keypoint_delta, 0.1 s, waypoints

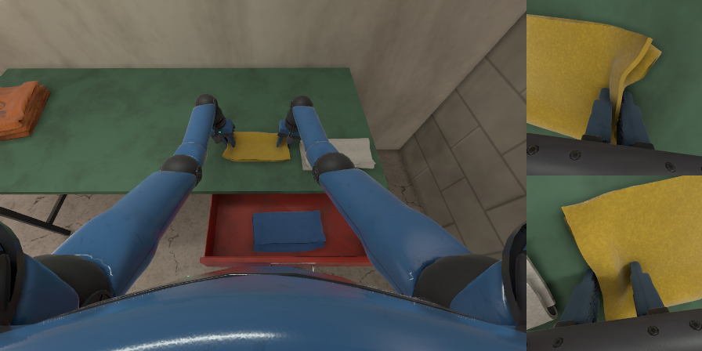R 90 748 588, -20 98 1, -98 -20 6, 39. L -143 740 585, 26 97 -1, -96 26 6, 13. Base. Head 0 60. Camera 1586, 0 87 50, 100 0 0

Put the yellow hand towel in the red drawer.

R498501500505501500496500500 L500501501507498498495502499 B500500500 E498499
